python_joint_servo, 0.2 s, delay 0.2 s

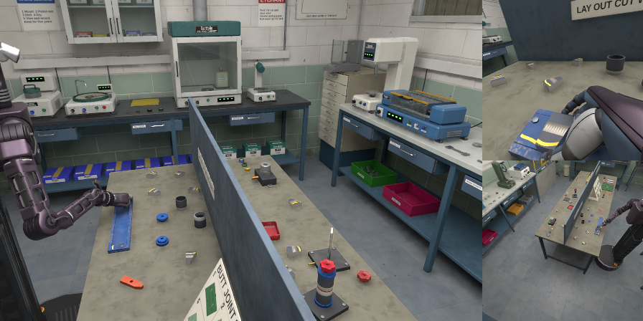R joints 1 35 -46 112 -6 -36 97, 403 -26 26, 19 70 -69, 97 -26 1, 41, tips 12 1 105, 12 72 105, 5 38 53, -9 36 47, -19 35 42. Torso joints 783. Base. Camera 214 -1465 812, 45 80 -40, 87 -50 -1
arm.servo_j([0.023, 0.602, -0.795, 1.958, -0.101, -0.628, 1.688])
arm.gripper.move(0.041)
arm.move_thumb(0.012, 0.001, 0.105)
arm.move_index(0.012, 0.072, 0.105)
arm.move_middle(0.005, 0.038, 0.053)
arm.move_ring(-0.009, 0.036, 0.047)
arm.move_little(-0.019, 0.035, 0.042)
torso.move(0.783)
base.move(0.000, 0.000, 0.000)

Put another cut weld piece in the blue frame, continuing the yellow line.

arm.servo_j([0.023, 0.625, -0.777, 2.028, -0.079, -0.688, 1.690])
arm.gripper.move(0.046)
arm.move_thumb(0.012, -0.002, 0.105)
arm.move_index(0.012, 0.079, 0.105)
arm.move_middle(0.005, 0.036, 0.059)
arm.move_ring(-0.008, 0.033, 0.051)
arm.move_little(-0.018, 0.033, 0.047)
